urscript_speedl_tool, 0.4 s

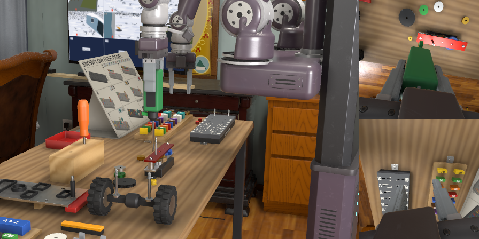R 7 276 1669, 0 100 0, -100 0 1, 46. L -63 205 1303, 0 100 0, 27 0 96, 46. Base. Camera 461, 0 22 98, 100 -2 0

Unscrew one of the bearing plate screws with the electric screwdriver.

speedl(in_tool([0.000, 0.000, 0.000, 0.00, 0.00, 0.00]), a=5) # right
rq_move(131) # right
speedl(in_tool([0.016, 0.008, 0.019, 0.00, 0.00, 0.00]), a=5) # left
rq_move(157) # left
set_base([0.000, 0.000, 0.000])
